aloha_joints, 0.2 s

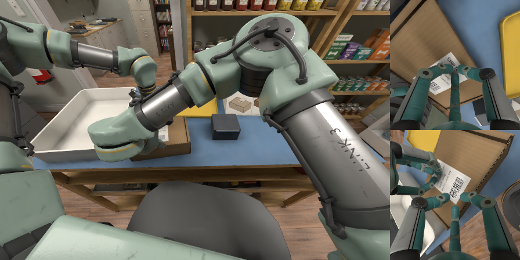R joints 116 -23 -101 106 -137 95 89, 369 225 118, 60 17 -79, -76 -22 -62, 24, tips 0 -20 146, 18 10 147, -18 10 147. L joints -55 138 50 108 -94 81 46, 473 252 97, 1 0 -100, 96 27 1, 11, tips 0 13 145, 12 -6 145, -12 -7 146. Torso joints 275. Base. Head 11 47. Camera 102 17 489, 67 13 -73, 19 -98 0
[-0.968, 2.406, 0.869, 1.889, -1.634, 1.413, 0.807, 0.08, 0.000, 0.013, 0.145, 0.012, -0.006, 0.145, -0.012, -0.007, 0.146, 2.016, -0.397, -1.759, 1.846, -2.397, 1.664, 1.557, 0.17, 0.000, -0.020, 0.146, 0.018, 0.010, 0.147, -0.018, 0.010, 0.147, 0.275, 0.000, 0.000, 0.000, 0.190, 0.820]

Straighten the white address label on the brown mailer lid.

[-0.979, 2.406, 0.864, 1.885, -1.632, 1.412, 0.803, 0.15, 0.000, 0.021, 0.149, 0.016, -0.009, 0.148, -0.015, -0.009, 0.147, 2.015, -0.398, -1.758, 1.843, -2.395, 1.663, 1.555, 0.17, 0.000, -0.020, 0.146, 0.018, 0.010, 0.147, -0.017, 0.010, 0.147, 0.274, 0.000, 0.000, 0.000, 0.192, 0.820]
